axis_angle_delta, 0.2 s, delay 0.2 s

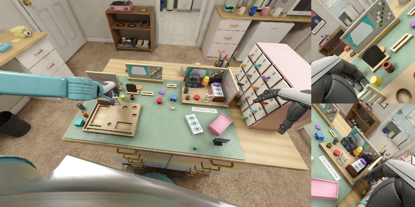R 416 -300 197, 0 0 -100, 94 34 0, 96, tips 15 -12 123, 21 106 124, 4 106 125. L 428 303 78, 5 2 -100, -99 -14 -5, 40, tips 15 -19 125, 23 -75 125, 6 -74 125. Base. Head 14 54. Camera 136 18 523, 57 14 -81, 24 -97 0

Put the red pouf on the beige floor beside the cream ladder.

right position: 0.0 0.0 0.0
left position: 0.6 -1.5 4.4; rotation: -0.03 0.03 -1.00 4.7; gripper: 4.0; thumb: 0.0 0.0 0.0; index: 0.0 0.0 0.0; middle: 0.0 0.0 0.0
